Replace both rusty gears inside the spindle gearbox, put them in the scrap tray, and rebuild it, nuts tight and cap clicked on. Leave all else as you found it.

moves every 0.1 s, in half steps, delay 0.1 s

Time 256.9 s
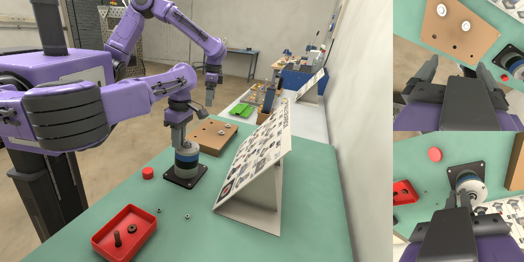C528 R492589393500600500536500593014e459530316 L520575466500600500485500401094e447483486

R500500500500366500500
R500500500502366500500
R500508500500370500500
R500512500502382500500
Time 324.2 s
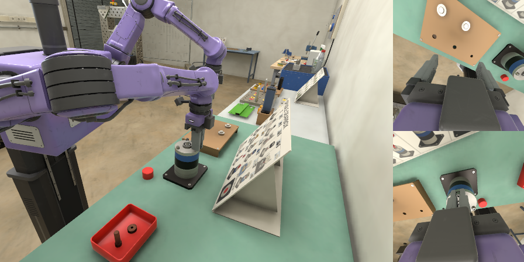C528 R508591394500600500444500417009e461523325 L520575466500600500485500401094e447483486

R500500500500648500500
R500500500500648500500
R500500500500648500500
R500500500500646500500
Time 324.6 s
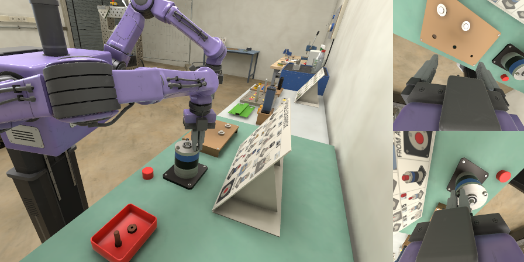C528 R507591394500600500401500489009e461525325 L520575466500600500485500401094e447483486

R500500500500646500500
R500500500500648500500e504518496
R502500500500648498500
R502500500500648498500
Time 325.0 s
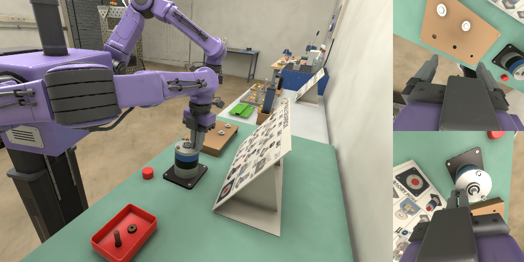C528 R507591394500600500427500569009e462527324 L520575466500600500485500401094e447483486

R502500500500648498500
R502500500500648500500
R502500500500646500500
R502500500500646500500
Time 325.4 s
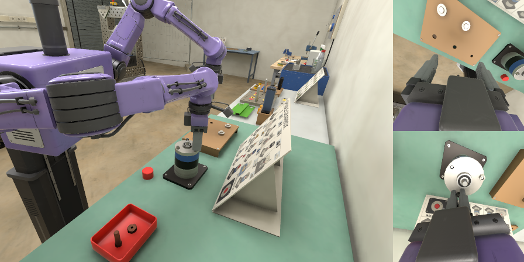C528 R507591394500600500506500600009e462530323 L520575466500600500485500401094e447483486

R502500500500648500500
R502500498500648500500
R502500498500648500500
R502500498500648500500
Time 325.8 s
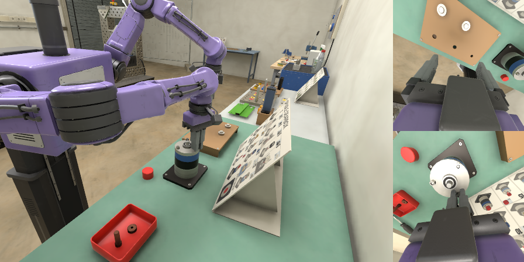C528 R507591394500600500580500559009e463533323 L520575466500600500485500401094e447483486

R502500498500648500500e504530498
R500500498500648500500
R500500498500640500500
R500500498500598500500
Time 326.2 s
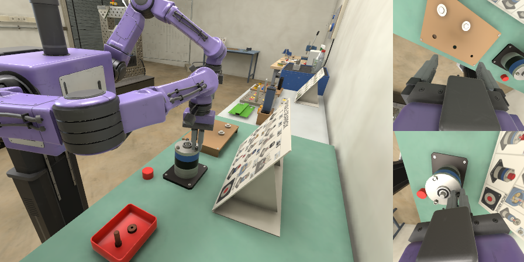C528 R507591394500600500597500477009e463537322 L520575466500600500485500401094e447483486

R500500498500552500500
hold
hold
hold
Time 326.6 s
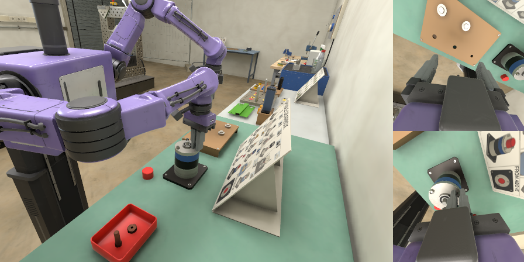C528 R508591394500600500578500437009e463539322 L520575466500600500485500401094e447483486

hold
R500500498500498500510
R500500498500498500506
hold
hold
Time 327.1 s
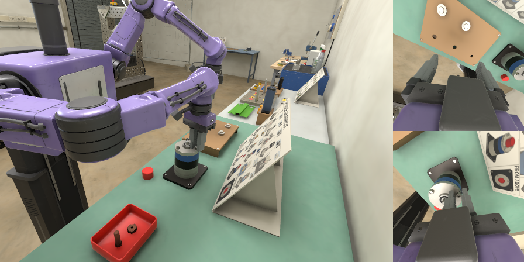C528 R508591394500600500578500437015e463539322 L520575466500600500485500401094e447483486

R498496502500480500500
R498490502500442500500
R500486500500404500500
R500490500500378500500
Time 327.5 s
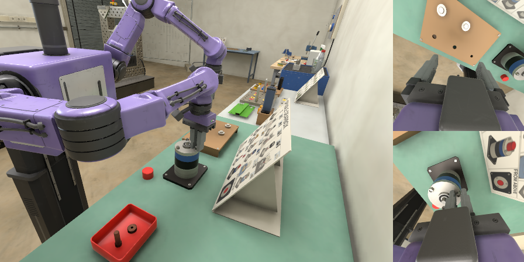C528 R507591394500600500585500447015e463539322 L520575466500600500485500401094e447483486

R500496500500368500500
R500498500500362500500
R500500500500362500500
R500498500500360500500
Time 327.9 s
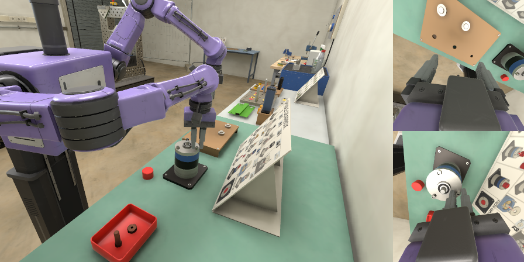C528 R508589394500600500598500519015e463534323 L520575466500600500485500401094e447483486

R498500500500360500500
R500498500500360500500
R500500500500362500500
R500500500500362500500
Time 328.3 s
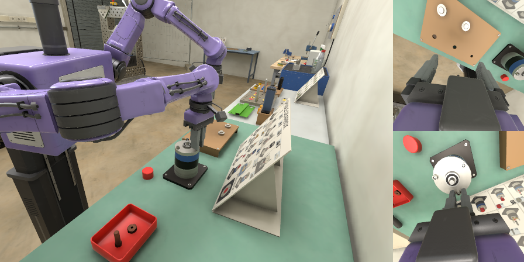C528 R507589394500600500553500585015e462531323 L520575466500600500485500401094e447483486

R498500500500360500500
R500500500500360500500
R500498500500360500500
R500500500500362500500
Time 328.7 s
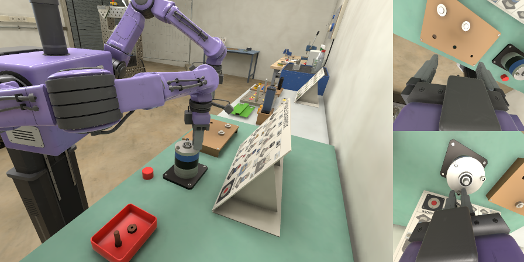C528 R507589394500600500473500596015e462528324 L520575466500600500485500401094e447483486

R500500500500362500500
R500500500500360500500
R500500500502360500500
R500498498500360500500
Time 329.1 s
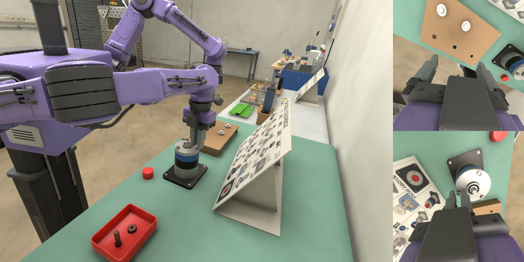C528 R508589394500600500411500546015e461525325 L520575466500600500485500401094e447483486

R500498498500362502500
R500498500500362500500
R500500500500362502500
R500500500500360500500
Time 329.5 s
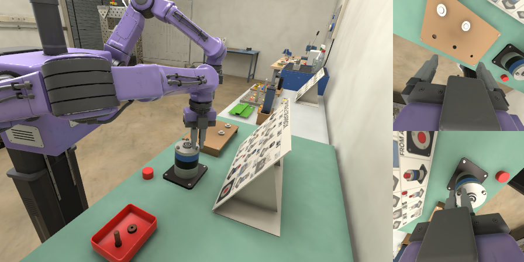C528 R508589394500600500406500466015e461523325 L520575466500600500485500401094e447483486

R500504500500364500500
R498510500500370500500
R498512500500398500500
R500510500500440500500
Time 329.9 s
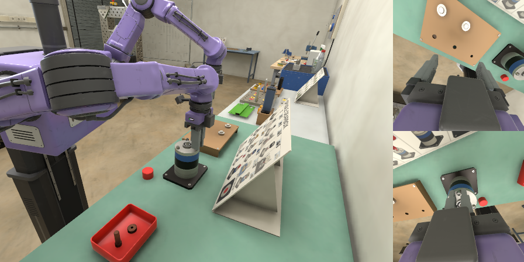C528 R508590394500600500459500409015e461522325 L520575466500600500485500401094e447483486

R500504500500474500485
hold
hold
hold
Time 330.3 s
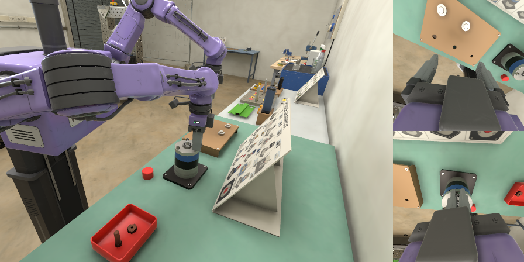C528 R507591394500600500485500401009e461522325 L520575466500600500485500401094e447483486

R500500500500526500500
R500500500500568500500
R500500500500606500500
R500500500500628500500e502514496
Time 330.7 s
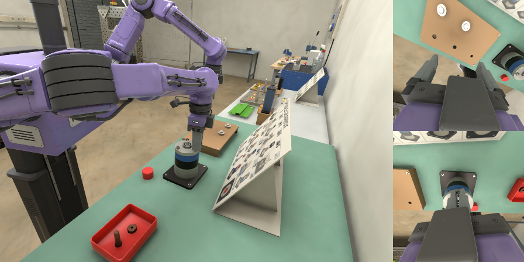C528 R507591394500600500471500404009e461522325 L520575466500600500485500401094e447483486

R500500500500634500500
R500500500500636500500
R500500500500636500500
R500500500500636500500
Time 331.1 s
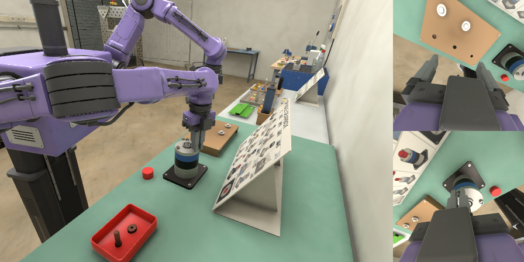C528 R507591394500600500413500451009e461524325 L520575466500600500485500401094e447483486

R500500500500638500500
R500500500500638500500
R500500500500638500500
R500500500500636498500
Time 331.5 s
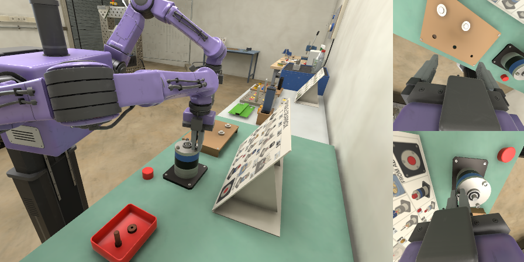C528 R507591394500600500404500530009e462526324 L520575466500600500485500401094e447483486

R500500500500636498500
R502500500500636500500
R502500500500636500500
R502500500500636500500
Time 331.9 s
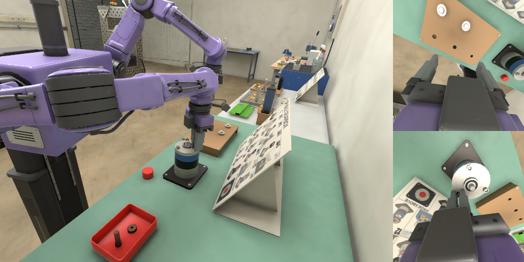C528 R507591394500600500447500584009e462528324 L520575466500600500485500401094e447483486

R502500500500636500500e504522496
R502500500500636500500
R502500500500638500500
R502500500500638500500
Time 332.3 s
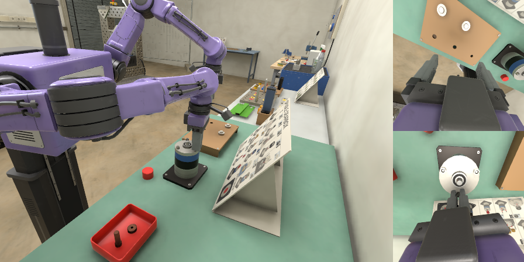C528 R507591394500600500534500594009e462531323 L520575466500600500485500401094e447483486

R502500500498638500500
R500500500498636500500
R500500498498632500500
R500500498500626500500
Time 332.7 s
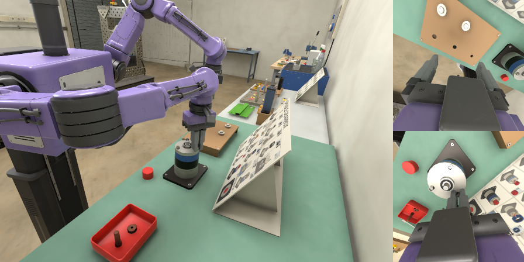C528 R507591394500600500592500540009e463534323 L520575466500600500485500401094e447483486

R500500498500614500500
R500500498500600500500
R500500500500582500500
R500500500500564500500
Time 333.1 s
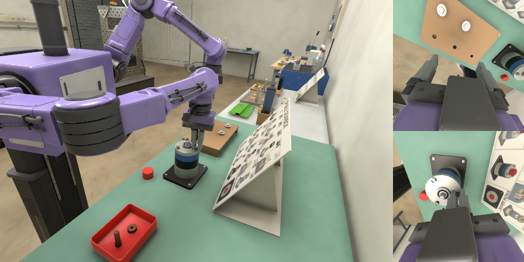C528 R507591394500600500596500473009e463537322 L520575466500600500485500401094e447483486

R500500500500544500500
hold
R500500500500512500500
hold
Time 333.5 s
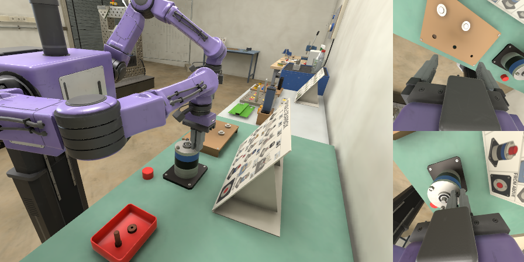C528 R507591394500600500584500446009e463538322 L520575466500600500485500401094e447483486

hold
hold
R500500500500502500510
R500500500500500500505
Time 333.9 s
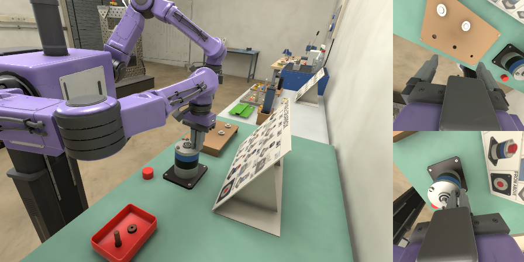C528 R507591394500600500583500445009e463539322 L520575466500600500485500401094e447483486

hold
R500500500500500500500
R500494500500500500500
R498468500500492500500
R494442500500478500500
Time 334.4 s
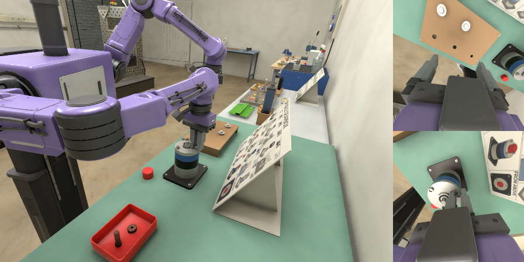C528 R508591394500600500583500445014e463539322 L520575466500600500485500401094e447483486

R482440498500440500500
R472458497500400500540
R464480495500372500500
R462492495500362500500
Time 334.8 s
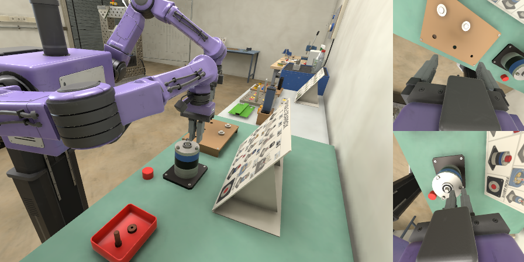C528 R505582394500600500596500471027e462532322 L520575466500600500485500401094e447483486

R462498497500360500500
R462500497500360500500
R462500497500360500500
R462498497500360500500
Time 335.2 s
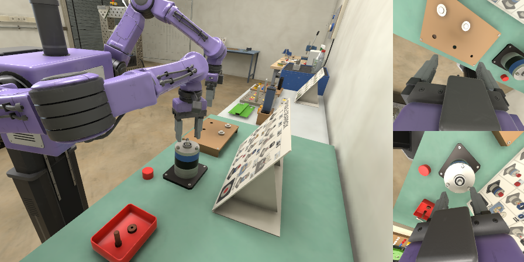C528 R500582393500600500591500541055e460528318 L520575466500600500485500401094e447483486

R462500495500360500500
R462500497500360500500
R464500497500360500500
R462500497498360502500
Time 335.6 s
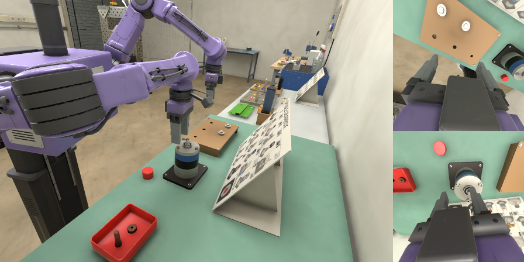C528 R492582392500600500520500598055e458525316 L520575466500600500485500401094e447483486

R462500497498360500500
R462498497500360500500
R462498495500360500500e490494486
R462500495500360502500e490492486
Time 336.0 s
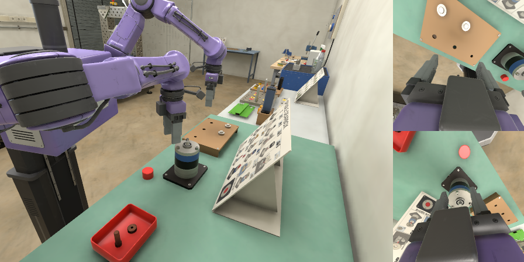C528 R486582392501600500441501581055e456522314 L520575466500600500485500401094e447483486

R462500495500360502500
R462502497500360502500
R462508497500360500500
R462520497500360500500
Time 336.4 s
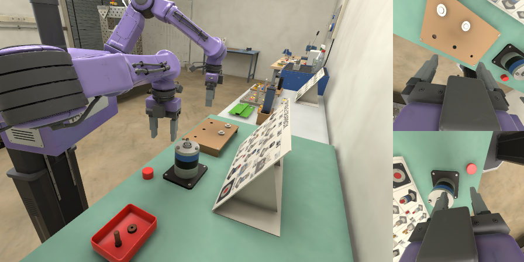C528 R479582391500600500401500511055e454520312 L520575466500600500485500401094e447483486

R462544497500360500500
R462568495500360502500
R462586495500360502500
R464594497500362500500
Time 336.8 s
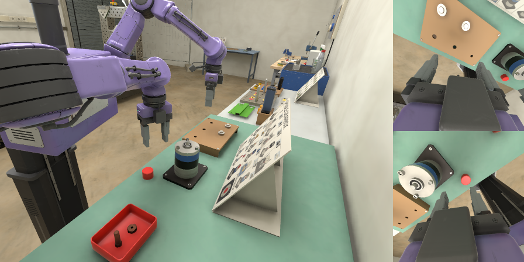C528 R473588391500600500425500434055e453520310 L520575466500600500485500401094e447483486

R466594497500376500500
R470588497500394500500
R480572498500430500500
R490554500500464500500
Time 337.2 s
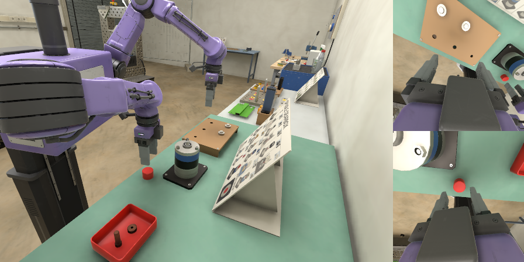C528 R467604390500600500490500400054e455524311 L520575466500600500485500401094e447483486

R498532500
hold
hold
hold
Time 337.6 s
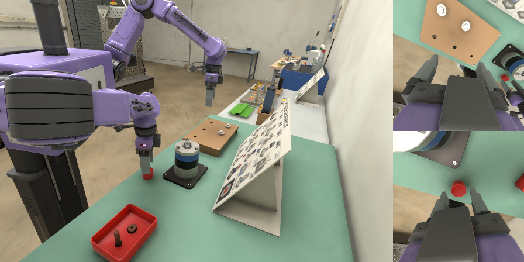C528 R466611390500600500506500400054e457527312 L520575466500600500485500401094e447483486

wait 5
R498518500e504516500
R500536500
R498542500
R500536500
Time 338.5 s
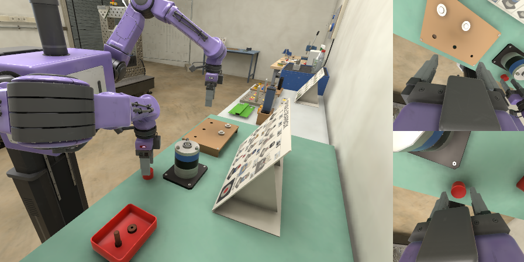C528 R466614390500600500506500400054e457529312 L520575466500600500485500401094e447483486

R498522500
hold
R500502500
hold
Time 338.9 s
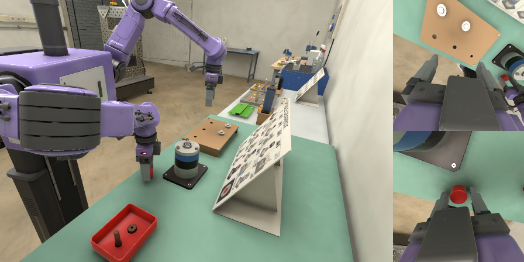C528 R466619390500600500506500400054e458532313 L520575466500600500485500401094e447483486

R500500500500500500460
R500500500500500500460
R500500500500500500461
hold
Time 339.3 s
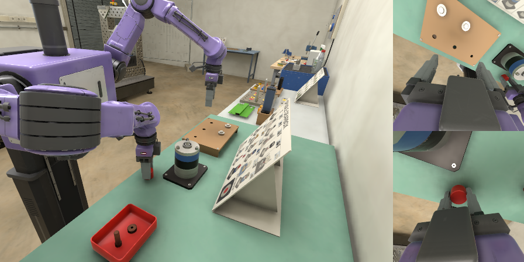C528 R466619390500600500506500400038e458532313 L520575466500600500485500401094e447483486

R500496500
R500478500
R500460500
R500464500
R498480500
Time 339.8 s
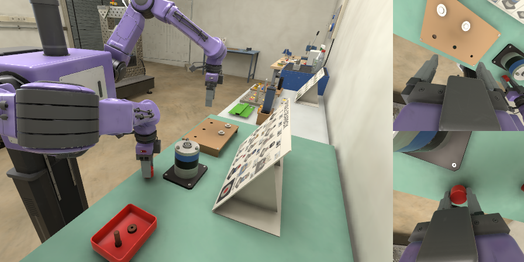C528 R466616390500600500506500400038e458530312 L520575466500600500485500401094e447483486

hold
hold
hold
R502472500
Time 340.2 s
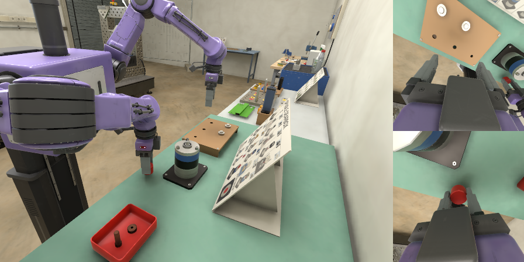C528 R466613390500600500506500400038e457529312 L520575466500600500485500401094e447483486

R506444500500504500500
R520414504500518500500
R536400509500532500500
R552394513500546502500
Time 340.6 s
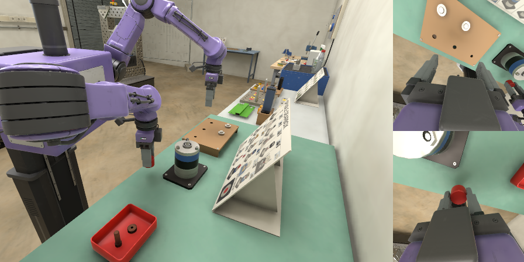C528 R468603390500600500500500400038e456525311 L520575466500600500485500401094e447483486

R562394515500556502500
R570398517500564500500
R578406518500570500500
R590430520500582500500
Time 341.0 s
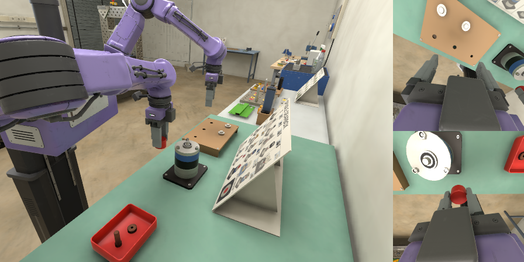C528 R479585393500600500467500405038e454518313 L520575466500600500485500401094e447483486

R602458522500592500500
R598490522500588498500
R582512518500572498500
R552526511500546498500
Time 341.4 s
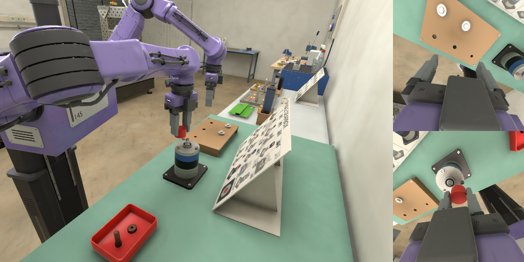C528 R495579397499600500425499434038e457516321 L520575466500600500485500401094e447483486

R524530504
R506524500
hold
hold
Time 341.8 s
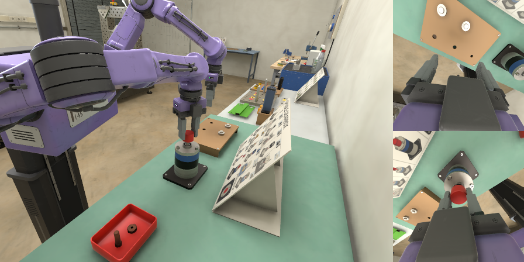C528 R499583398499600500416500445038e459518325 L520575466500600500485500401094e447483486

hold
hold
R498506500502500494500
R496512498506500490500
R496516498508500486500
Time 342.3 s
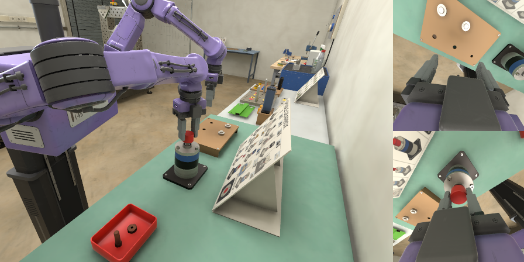C528 R499583398500600500416500445038e459519324 L520575466500600500485500401094e447483486

R494518498510500486500
R496516498
R498514500
hold
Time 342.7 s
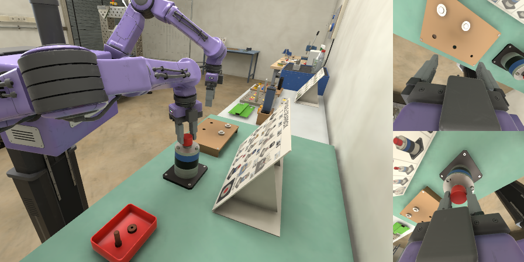C528 R499586397508600505417510445038e458521319 L520575466500600500485500401094e447483486

R504506502500496500500
R506502504496476500500
R506502504492454504500
R504502502490438506500
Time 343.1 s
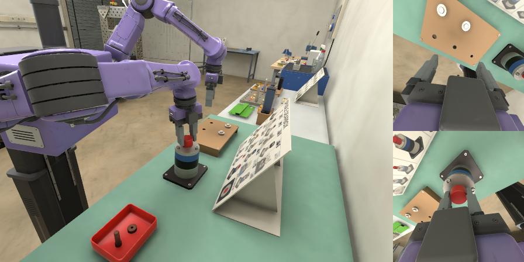C528 R499588398508600506419510442038e458521320 L520575466500600500485500401094e447483486

R506500500490432508500
R504502502492430508500
R502502502494430506500
R502504502496430504500
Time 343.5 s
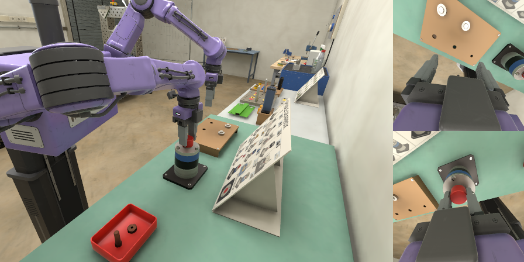C528 R499588398502600501446502416038e459520324 L520575466500600500485500401094e447483486

R502502500498432502500
R502502500500452500500
hold
hold
